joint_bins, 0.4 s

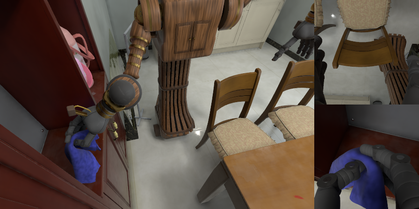R joints 40 24 91 -31 -107 132, 616 -576 1084, 15 -79 -60, -95 -27 13, 4, tips 0 -8 143, 23 0 145, 0 15 150, -23 13 144. L joints -7 143 119 -43 60 -71, 435 370 1149, 0 0 -100, 0 -100 0, 126, tips 0 76 145, 23 -74 147, 0 -74 147, -23 -74 147. Torso joints 738. Camera 924 -355 1524, -67 13 -74, 22 98 -3

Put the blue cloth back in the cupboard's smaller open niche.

138 155 80 147 143 156 0 128 128 128 128 128 128 128 128 128 128 128 128 128 128 128 128 128 128 255 128 128 128 128 128 128 128 128 128 128 128 128 128
